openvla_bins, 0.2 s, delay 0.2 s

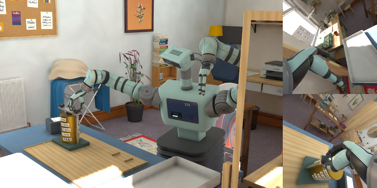R -343 87 1806, -1 97 24, -97 5 -25, 22, tips 8 23 104, 19 56 105, 3 58 105. L 260 -18 1441, 0 97 24, 28 -23 93, 81, tips 13 10 103, 18 -89 104, 3 -90 105. Base. Camera 1557, 1 -97 -24

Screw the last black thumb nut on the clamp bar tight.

128 129 129 128 72 113 93 128 124 127 128 131 127 128 131 128 128 128 128 128 128 128 255 128 128 128 128 128 128 128 128 128 128 128 128
